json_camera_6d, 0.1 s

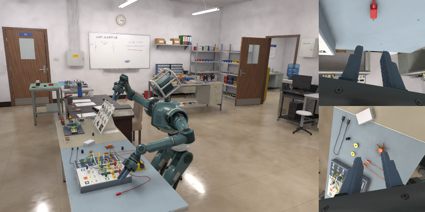R -402 -59 2125, -41 91 2, 48 20 86, 30. L -229 427 1398, -57 77 -27, 47 5 -88, 30. Base. Camera 846, 2 -97 -23
{"right": {"position": [-0.402, -0.059, 2.125], "rotation": [-0.776, -0.366, 0.514, 0.476, 0.196, 0.857], "gripper": 0.030}, "left": {"position": [-0.229, 0.427, 1.398], "rotation": [0.670, 0.630, 0.392, 0.471, 0.047, -0.881], "gripper": 0.030}, "base": [0.000, 0.000, 0.000]}

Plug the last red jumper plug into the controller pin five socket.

{"right": {"position": [-0.402, -0.059, 2.125], "rotation": [-0.776, -0.366, 0.514, 0.476, 0.196, 0.857], "gripper": 0.030}, "left": {"position": [-0.234, 0.460, 1.399], "rotation": [0.576, 0.599, 0.557, 0.585, 0.173, -0.792], "gripper": 0.030}, "base": [0.000, 0.000, 0.000]}
